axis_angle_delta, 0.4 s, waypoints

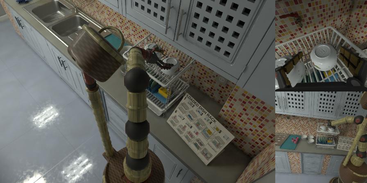R 635 353 440, 82 -28 -50, -38 -92 -10, 132. Base. Camera -232 -277 1424, 42 45 -79, 73 -68 0

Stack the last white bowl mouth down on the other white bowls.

position: 0.7 0.0 -0.3; rotation: -0.84 0.02 0.54 15.0
base: 0.0 0.0 0.0
